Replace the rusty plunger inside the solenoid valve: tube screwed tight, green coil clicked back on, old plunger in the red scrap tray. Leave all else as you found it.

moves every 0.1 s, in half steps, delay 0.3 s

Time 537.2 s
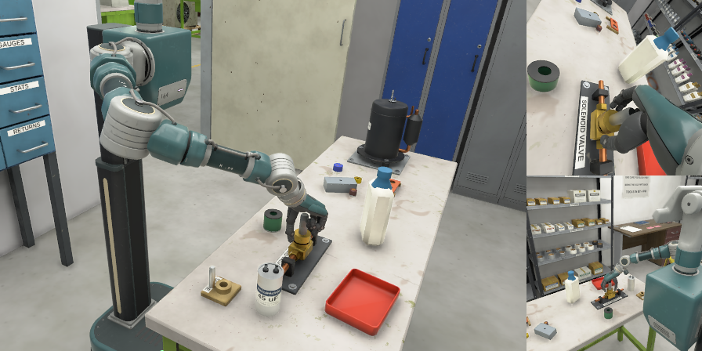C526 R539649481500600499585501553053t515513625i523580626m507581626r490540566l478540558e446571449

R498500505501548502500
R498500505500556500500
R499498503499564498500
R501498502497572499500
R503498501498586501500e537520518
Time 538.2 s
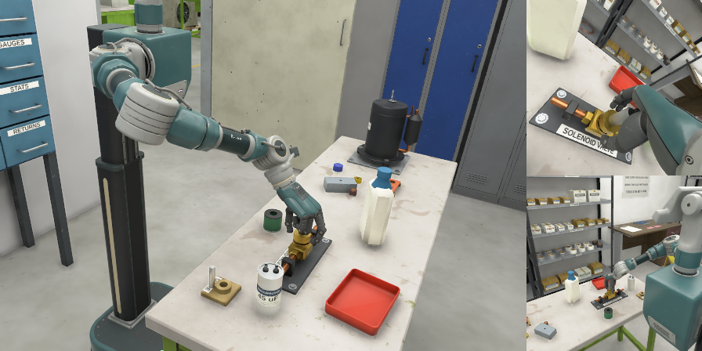C526 R539649481501600501574500433053t515513625i523580626m507581626r490540566l478539560e458569455

R499500503501606502500e562526560
R498502505501598502500
R497498503498580501500
R497500503499556503500
R499498503500528500500
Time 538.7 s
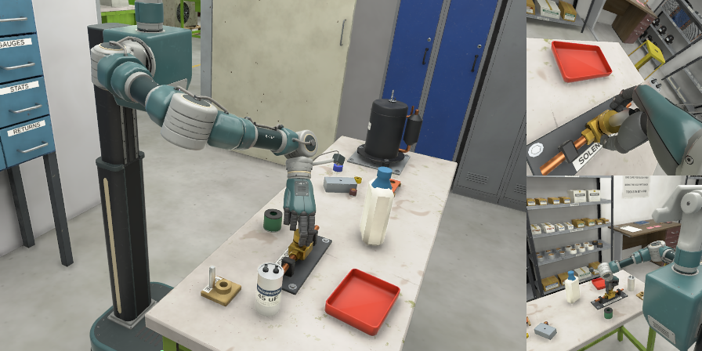C526 R539649481501600500486500401053t515513625i523580626m507581626r490540566l478539560e474576469

R497500503500508500500
hold
hold
R501498502500498500500t500504500i500496500m499495500
R501496502500496500500t500509500i500491500m499489500
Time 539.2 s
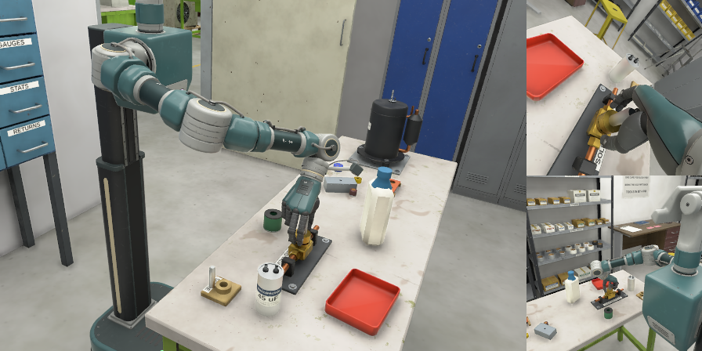C526 R538649481500600500453500412053t515513625i523580626m507581626r490540566l478539560e477579473

R501496502500484500500t500512500i500488500m500488500
R499498503500466500500t500507499i500497499m500497499r500500499l501500499
R499498503500440500500t500513497i499495498m500495497r500500497l501500498e478478471
R499498503500418500500t501522494i499491497m500491495l501500497
R499496503502406499500t501523494i499489498m500489496r500500497
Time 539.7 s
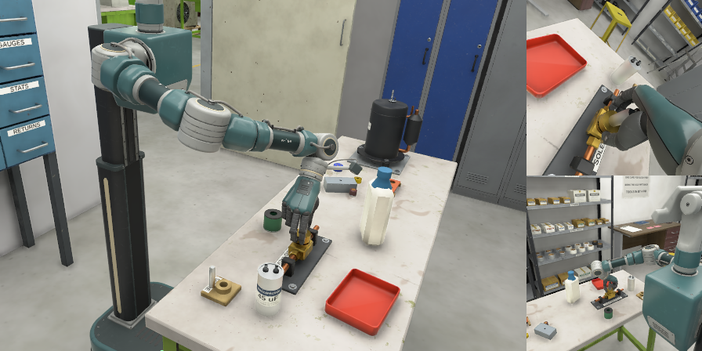C526 R539648481500600500461500408038t515520625i524573626m506573627r490540566l478539560e476578473

R499496503502402499500t501523494i499488498m500488497r500500497l501500497e448470449
R499496503499402498500r500500497
R499496503501402497500t501521495i499489498m500489497r500500497l500500498
R499498503502400499500t501524493m500488496r500500497l500500498e434482455
R500498504502400499500l500500498
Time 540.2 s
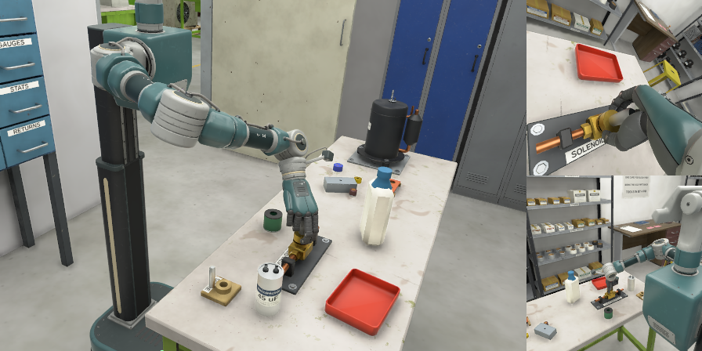C526 R539648481500600500540500408036t516522624i524572625m506572625r490540562l479539556e466572461

R500498504502400499500r500501497l500501498e450476472
R498498505502404499500t500520495i498490498m500490497
R498498505501426497500t500517496i499491498m500491497l500501499
R498498505501448497500t500519495i499490498m500489497r499501499l500501499e507458506
R498498505500458500500t501517496i499491498m500490497
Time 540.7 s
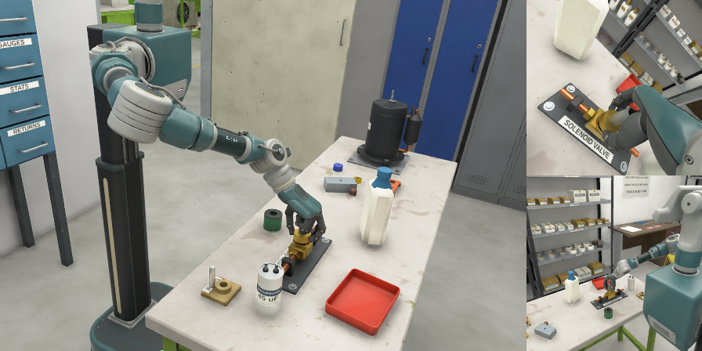C526 R539649481499600500598501478036t516522624i524572625m506573625r490540558l479540552e450566450

R500498504500460500500t501516496i499492498m500491497r500501499l500501499e512476508
R499498503500460500500t502517496i498491498r500502499e497512497
R499498503499458498500
R499496503499454498500t501517496i499492499m500492498
R499496503500452500500
